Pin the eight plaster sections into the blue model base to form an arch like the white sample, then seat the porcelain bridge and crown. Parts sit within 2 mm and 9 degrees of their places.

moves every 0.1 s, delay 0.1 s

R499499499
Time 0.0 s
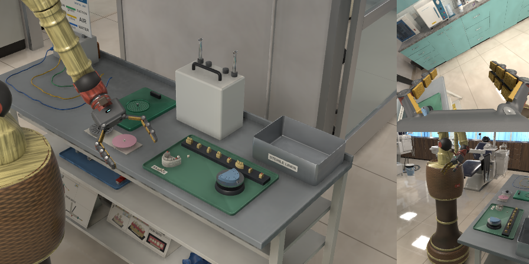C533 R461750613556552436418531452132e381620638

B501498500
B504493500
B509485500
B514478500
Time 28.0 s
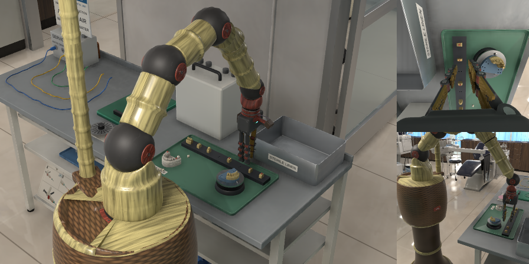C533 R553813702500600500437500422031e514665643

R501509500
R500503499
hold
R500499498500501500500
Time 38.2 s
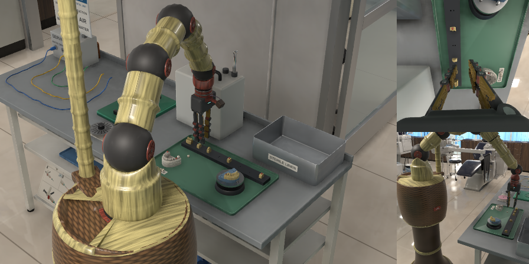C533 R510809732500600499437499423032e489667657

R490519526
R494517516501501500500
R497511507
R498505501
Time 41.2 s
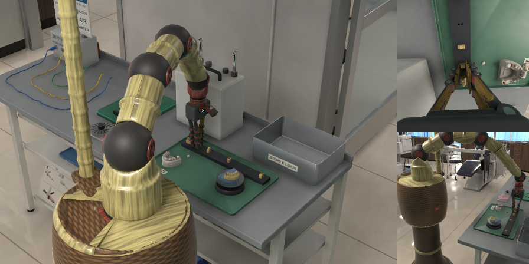C533 R506825743500600500434500425017e487686665

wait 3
R499496499
R499491498
R500480497
R501470494
R504462485
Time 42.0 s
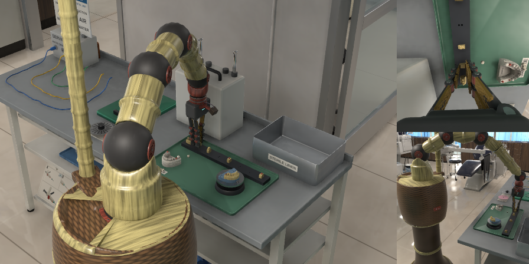C533 R506822743500600500434500425017e487683665

R508461473499499500500
R514467458
R518477447499498500500
R520488440499498500500
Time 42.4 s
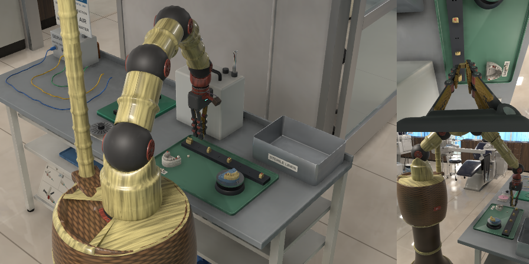C533 R510807733501600501435501424017e488666657

R521494438499498500500
R520498438499498500500
R520498440499498500500
R518498445499498500500
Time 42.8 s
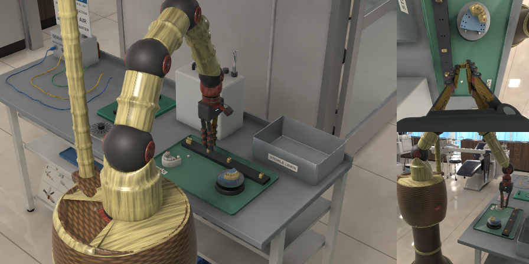C533 R519804707500600501437501422017e494653645

R516499451499498500500
R512502461
R509504472
R505507483
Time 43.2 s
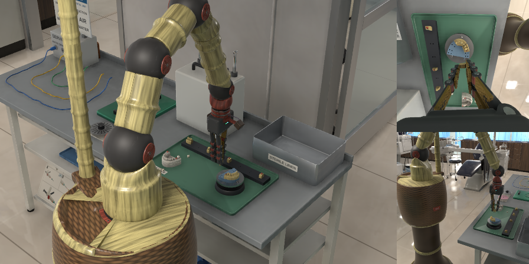C533 R526805687500600501439501420017e499648636

R503509491
R500507495
R500503497500499500500
hold
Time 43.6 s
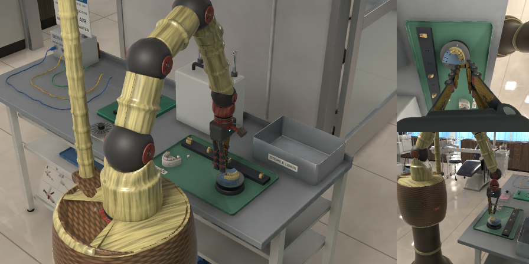C533 R528809682500600500439500420017e501649635

hold
R499498499
hold
hold
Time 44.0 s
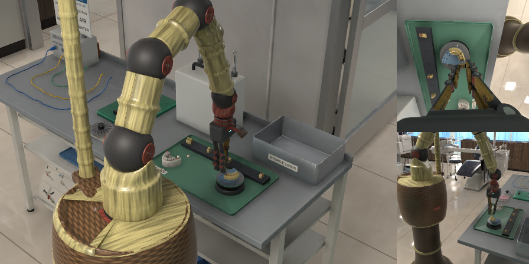C533 R528809682500600500440500420017e501650635

hold
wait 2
R500499499
hold
hold
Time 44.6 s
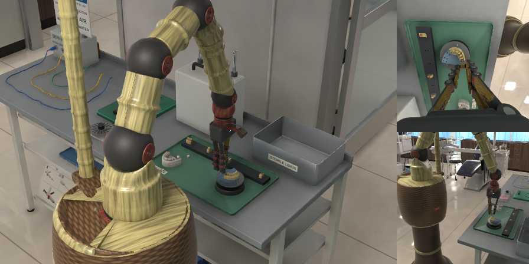C533 R528809682500600500440500420017e501650635

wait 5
R500501498
R500503498
R500505498
R500503499
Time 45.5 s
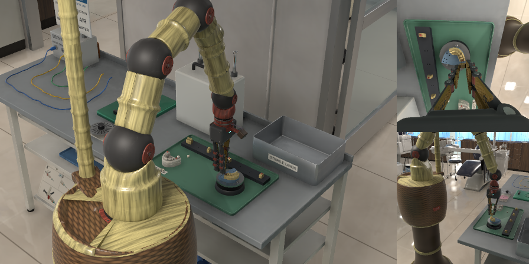C533 R528810682500600500440500420017e502651636

R501501498
R501500498
R500500498
R499501499
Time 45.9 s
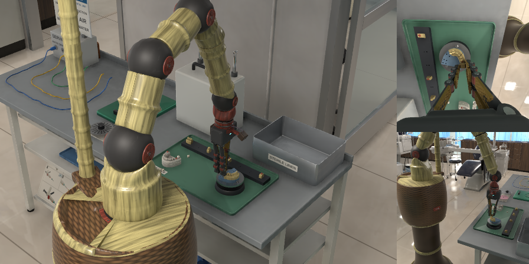C533 R528812682500600500440500420017e503652636

R499501499
R500502499
R500503499
R500503498
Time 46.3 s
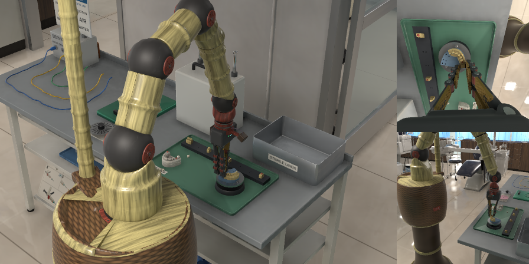C533 R528813682500600500440500420017e503653637

R499502498
R499502498
hold
R500500499
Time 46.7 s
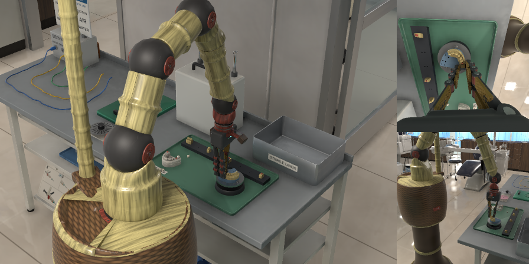C533 R528815682500600500440500420017e503654638

R500498499
hold
hold
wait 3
R499498498500500500510
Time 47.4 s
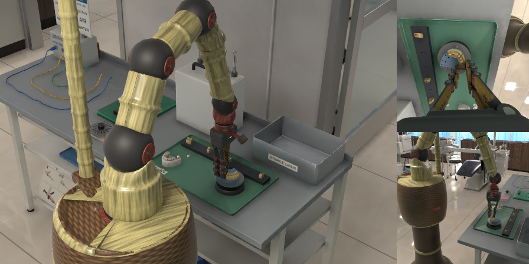C533 R528815682500600500440500420017e503654638

R499498498500500500507
hold
hold
hold
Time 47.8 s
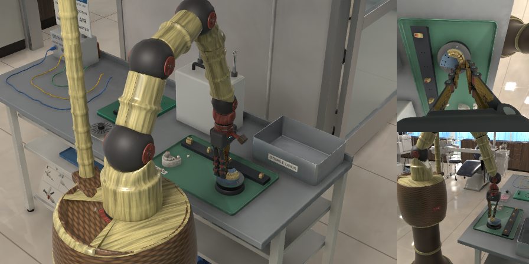C533 R528815682500600500440500420018e503654638

hold
hold
hold
R500496499
R500492499501500500508
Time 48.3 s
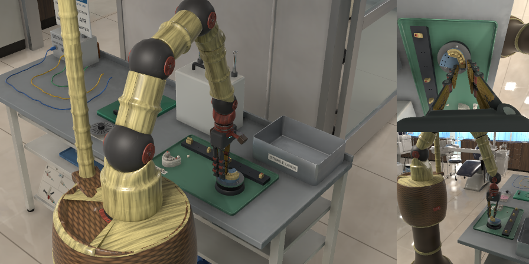C533 R528815682500600500440500420024e503654638

R500486499
R500481499
R501483505
R502489512499501500500
